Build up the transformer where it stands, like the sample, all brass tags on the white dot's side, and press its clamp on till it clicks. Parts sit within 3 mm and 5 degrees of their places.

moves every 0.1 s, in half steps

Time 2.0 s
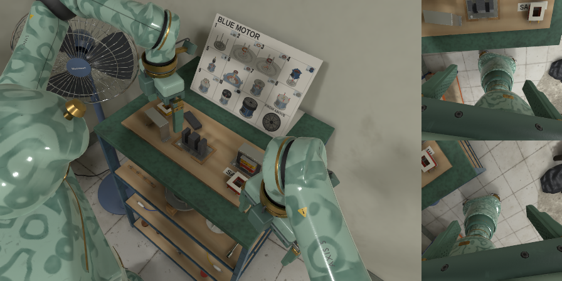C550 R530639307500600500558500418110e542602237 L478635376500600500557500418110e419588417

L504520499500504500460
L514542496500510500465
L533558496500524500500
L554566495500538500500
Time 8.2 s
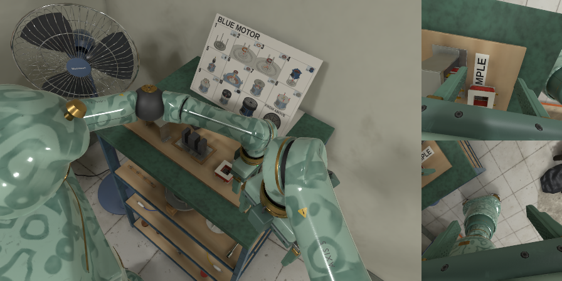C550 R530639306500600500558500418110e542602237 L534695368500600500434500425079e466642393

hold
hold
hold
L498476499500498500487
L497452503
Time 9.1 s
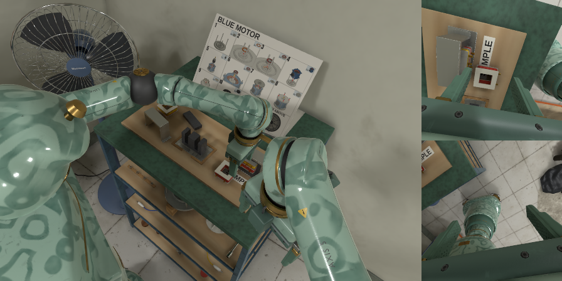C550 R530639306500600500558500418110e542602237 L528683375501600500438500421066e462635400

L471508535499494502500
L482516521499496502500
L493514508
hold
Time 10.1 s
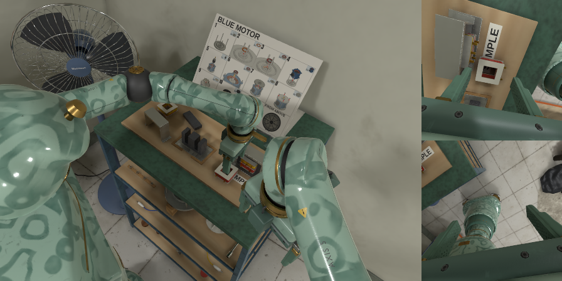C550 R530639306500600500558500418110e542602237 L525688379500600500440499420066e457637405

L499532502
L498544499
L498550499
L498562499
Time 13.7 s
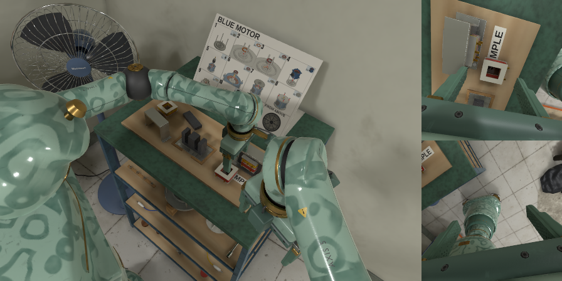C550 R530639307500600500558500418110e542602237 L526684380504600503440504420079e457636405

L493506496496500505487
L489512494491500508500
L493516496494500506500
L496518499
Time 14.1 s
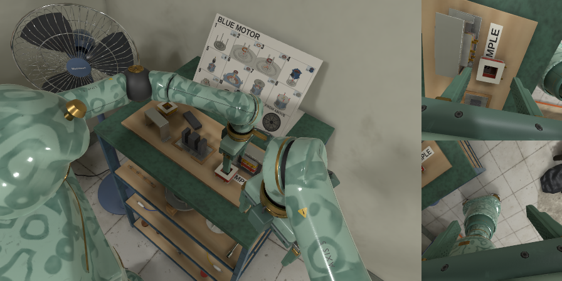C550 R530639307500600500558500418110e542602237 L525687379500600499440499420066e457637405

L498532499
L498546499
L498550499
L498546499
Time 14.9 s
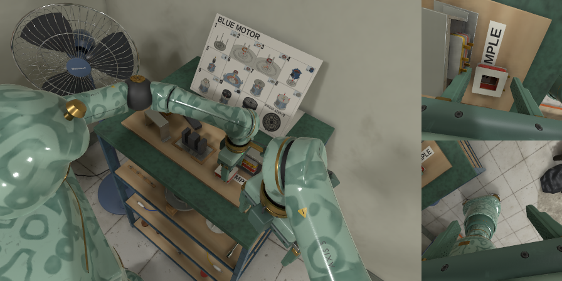C550 R530639306500600500558500418110e542602237 L525698379500600499440499420066e457644404

hold
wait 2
L494498504
L489496509503500499500
L485498512
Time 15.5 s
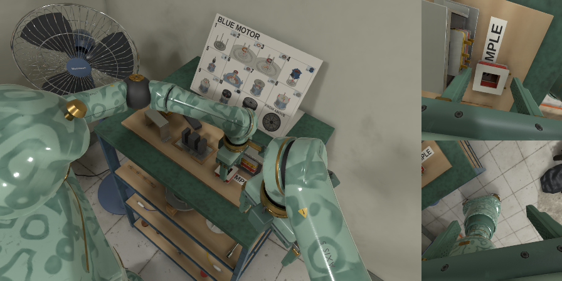C550 R530639306500600500558500418110e542602237 L523698380500600500440500420066e456644405

L483502511
L487510508
L494516504
L498516499
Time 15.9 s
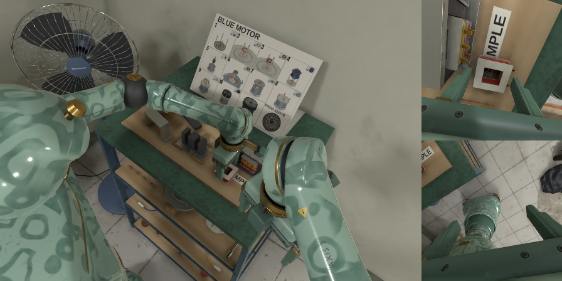C550 R530639307500600500558500418110e542602237 L521701382500600500440500420066e453645407

L498514499
L498508499
L500504500
hold
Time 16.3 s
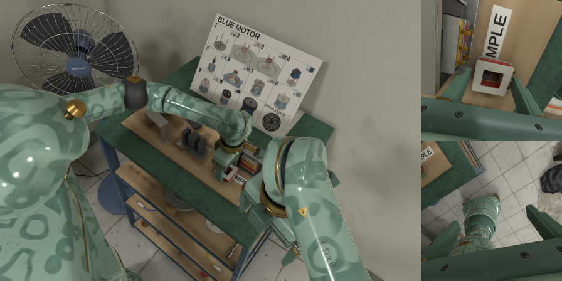C550 R530639307500600500558500418110e542602237 L521703382500600500440500420066e453646407

hold
L498500499500500500460
L498500499500500500460
L500498500500500500460
L500498500500500500490
L500498500500500500490
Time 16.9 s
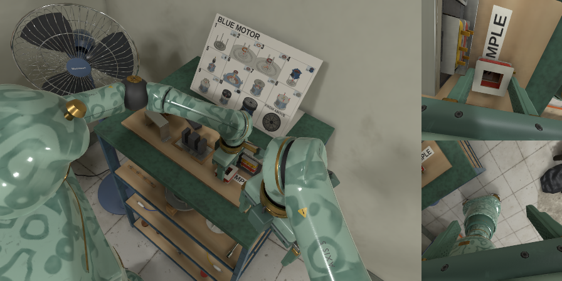C550 R530639306500600500558500418110e542602237 L521703382500600500440500420055e453647407

L498498499500500500490
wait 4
L500484500
L500468500
L495454502
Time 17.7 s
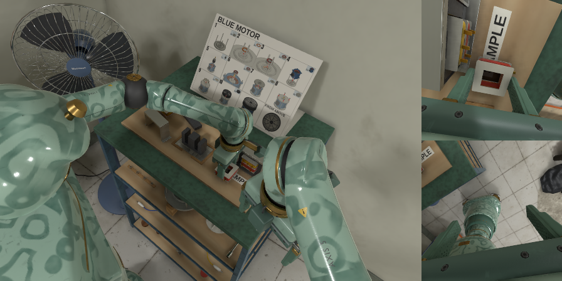C550 R530639307500600500558500418110e542602237 L521699382500600500440500420055e453645407

L489448509
L473446523
L457448538
L445456551500502500500
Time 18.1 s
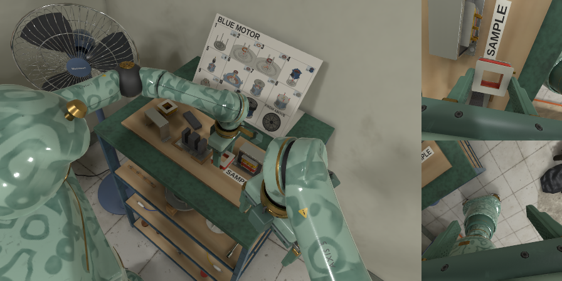C550 R530639306500600500558500418110e542602237 L516689386500600500440500420055e448638413

L438464559
L435476560499502502500
L435488560499502502500
L439500555499502502500
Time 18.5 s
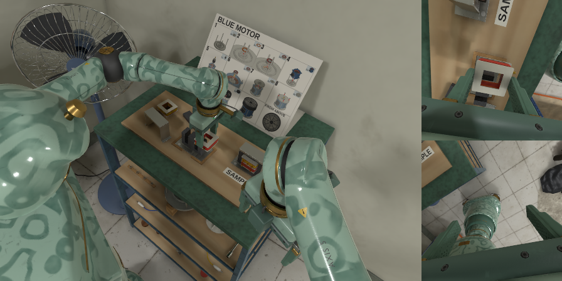C550 R530639306500600500558500418110e542602237 L503683399500600500439501421055e434635422

L448506546
L466508531
L484508516
L494506506
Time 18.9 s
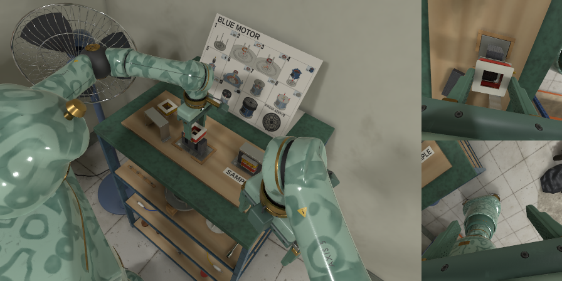C550 R530639307500600500558500418110e542602237 L495685406500600500439500421055e426636426

hold
hold
hold
L498500499
L499502502500502500500
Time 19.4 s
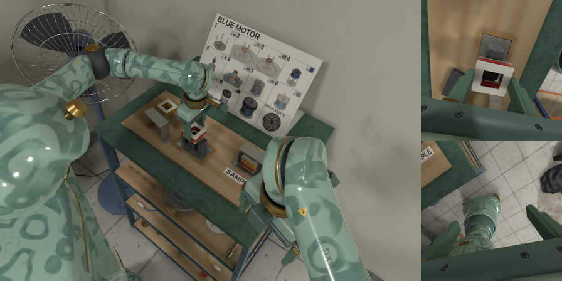C550 R530639307500600500558500418110e542602237 L495686407500600500439500421055e425636426

L499504502
L499508502
L498510499
L498510499
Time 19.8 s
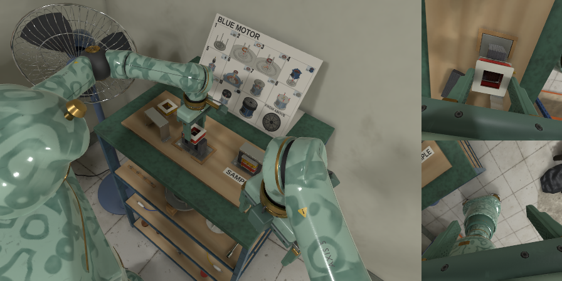C550 R530639307500600500558500418110e542602237 L495688407500600500438500422055e425638426

L498508499
L498510499
L500510500
L500508500
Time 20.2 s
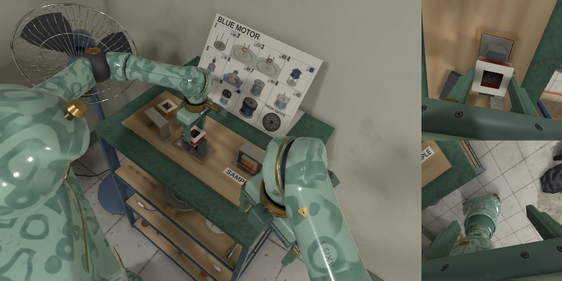C550 R530639307500600500558500418110e542602237 L495690407500600500438500422055e425639425

L499508497
L498510499
L498510499
L500508500
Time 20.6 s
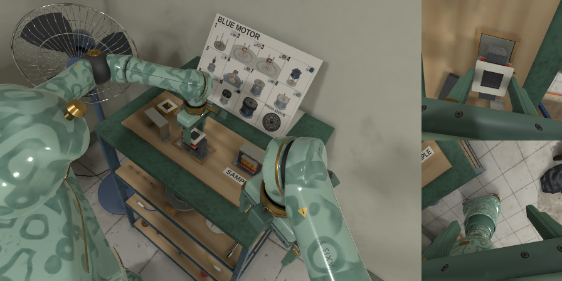C550 R530639307500600500558500418110e542602237 L495693407500600500438500422055e425641425

L500508500
L498510499
L498510499
L498508499
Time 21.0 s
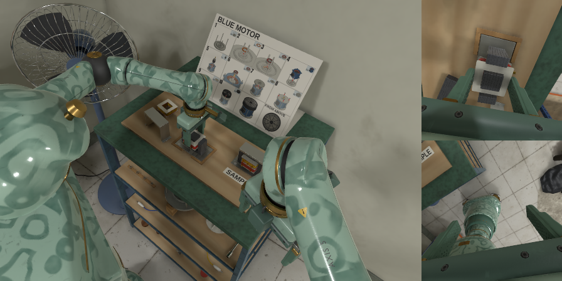C550 R530639307500600500558500418110e542602237 L495695407500600500438500422055e425642425

L501508498
L501510498
L498510499
L498508499e499514497
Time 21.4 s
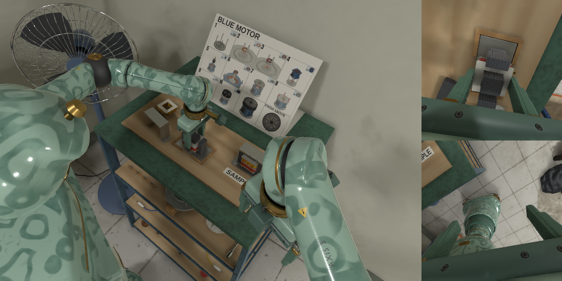C550 R530639307500600500558500418110e542602237 L495698407500600500438500422055e425643425

L498506499
hold
hold
L500502500500500500515
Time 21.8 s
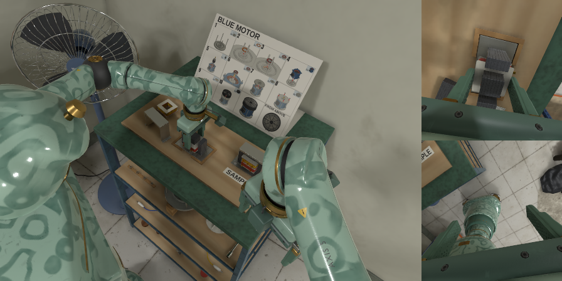C550 R530639306500600500558500418110e542602237 L495698407500600500438500422055e425645424

hold
hold
hold
hold
hold
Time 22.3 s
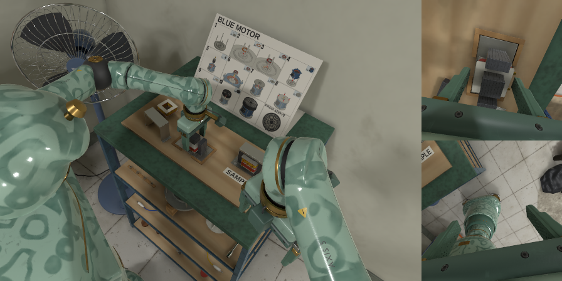C550 R530639306500600500558500418110e542602237 L495699407500600500438500422070e425645424

L498482499
L497466501500502500509
L493454508500510500500
L487452519500522500500
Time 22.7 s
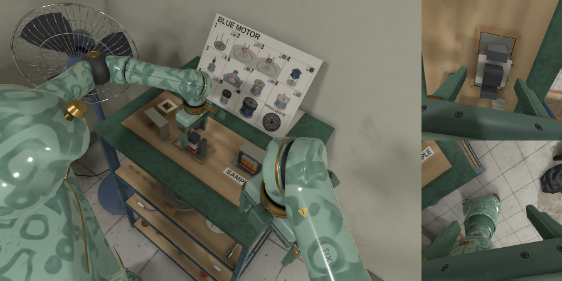C550 R530639306500600500558500418110e542602237 L494691409500600500434500425079e424642425

L476452540498546499500
L461460559498568499500
L453470570500580500500
L451482576500588500500
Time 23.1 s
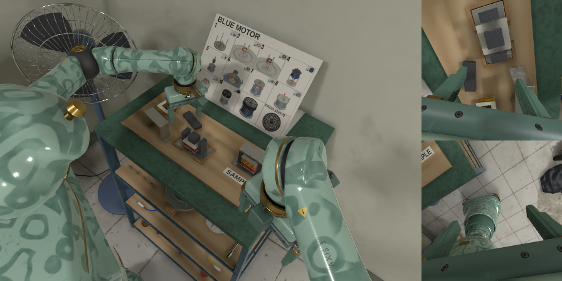C550 R530639307500600500558500418110e542602237 L486684422501600500406501467079e416639428

L450498578499592502500
L448512577500592500500
L448524577500592500500
L449532576500590500500
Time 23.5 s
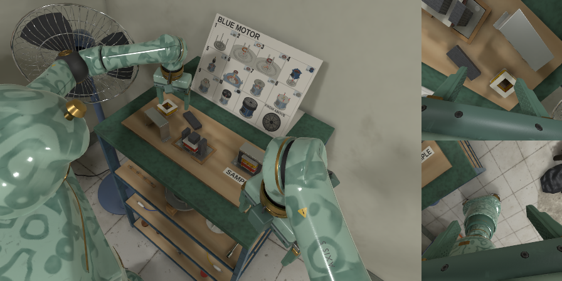C550 R530639307500600500558500418110e542602237 L476687439500600499406500534079e406644428

L455536569500582500500
L464538557502568501500
L475534536502546501500
L487528519501524498500
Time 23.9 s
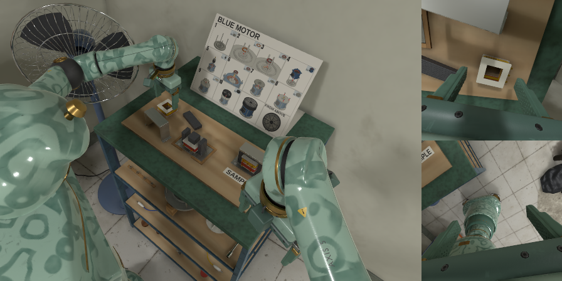C550 R530639307500600500558500418110e542602237 L469695449500600499429500570079e401649427

L496516507501510498500
hold
L501500498502500501500
hold
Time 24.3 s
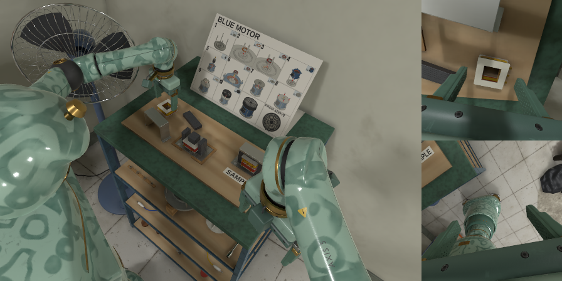C550 R530639306500600500558500418110e542602237 L469697450500600500430500572079e400650427

hold
L502508501
L504520501
L502526501
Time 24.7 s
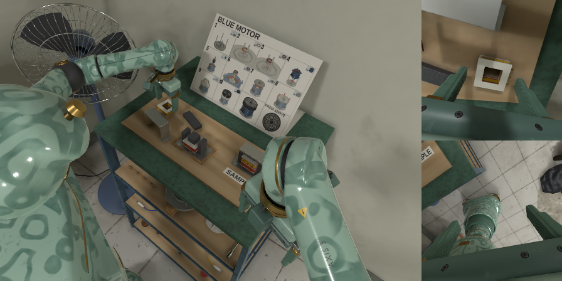C550 R530639307500600500558500418110e542602237 L469699450500600500430500572079e401651427

L499522502500500500489
L499514502
L500510500
hold
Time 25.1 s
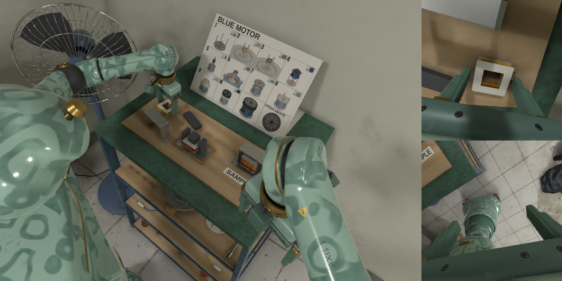C550 R530639307500600500558500418110e542602237 L469703450500600500430500572068e401653426

hold
hold
L498498499500500500460
L500498500500500500460
L500498500500500500460
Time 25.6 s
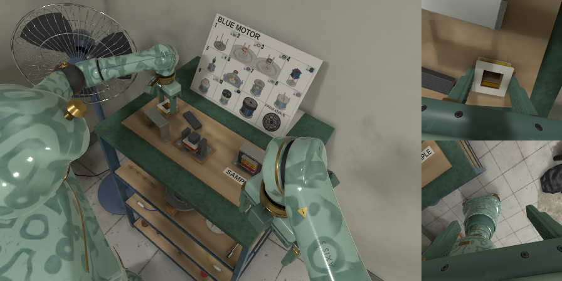C550 R530639307500600500558500418110e542602237 L469703450500600500430500572055e401653426

L500498500500500500490
L499498497500500500490
L499498497500500500490
hold
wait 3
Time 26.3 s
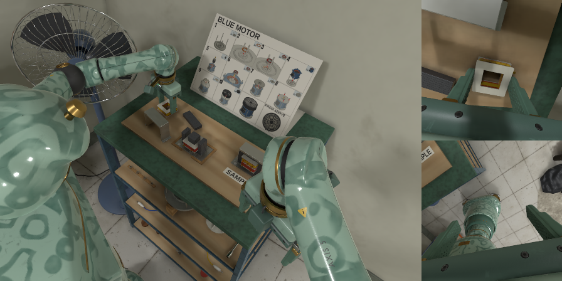C550 R530639307500600500558500418110e542602237 L469703450500600500430500572055e401653426

L500486500
L500472500500498500500
L501460496500494500500
L506452487500488500500
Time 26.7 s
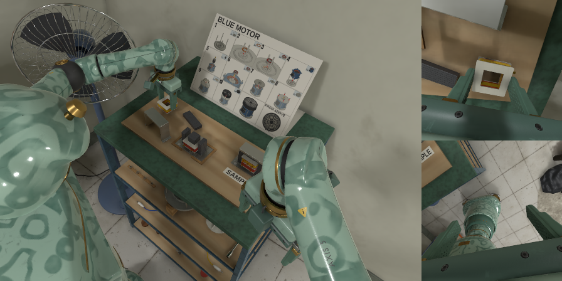C550 R530639307500600500558500418110e542602237 L470697450500600500428500569055e401651427

L516448472500470500500
L526446456500450500500
L535450442500436500500
L542454434500426500500
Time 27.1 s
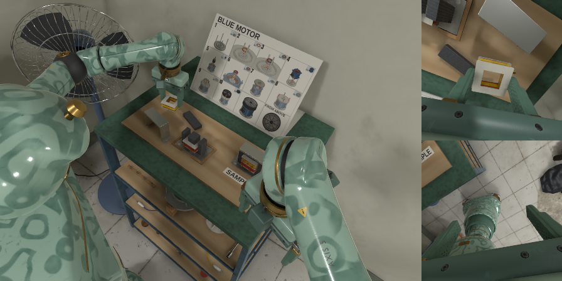C550 R530639307500600500558500418110e542602237 L476686440500600500407500537055e404645428

L543460430500422500500
L543468430500420500500
L541482429500420500500
L541494429500420500500
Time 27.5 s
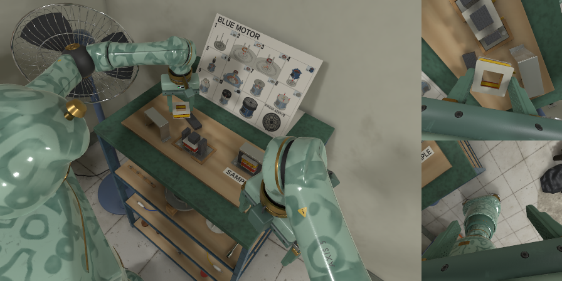C550 R530639307500600500558500418110e542602237 L485681425500600500402500479055e412638429

L543504430500420500500
L542510432500422500500
L536514438500430500500
L530516449501440498500e533504490
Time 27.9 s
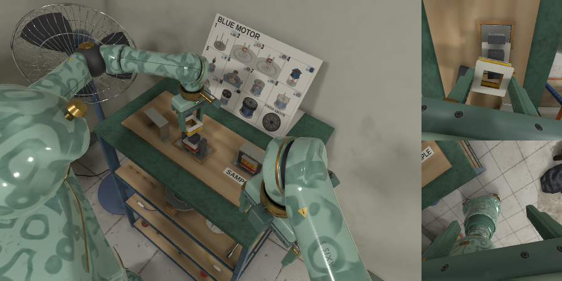C550 R530639306500600500558500418110e542602237 L493684411499600500427500431055e422635427

L520514467501460498500
L508514482498480499500
L502508494500492500500
L501502498500498500500
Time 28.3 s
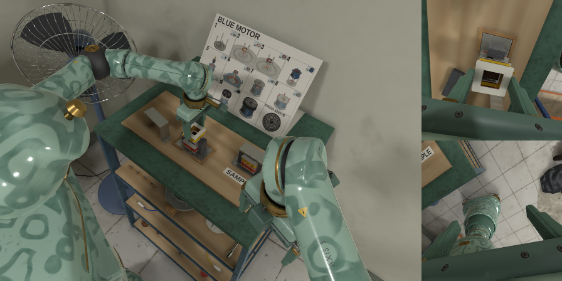C550 R530639307500600500558500418110e542602237 L495686407500600500438500421055e425637426

hold
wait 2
L498500499
L498504499
L499506497
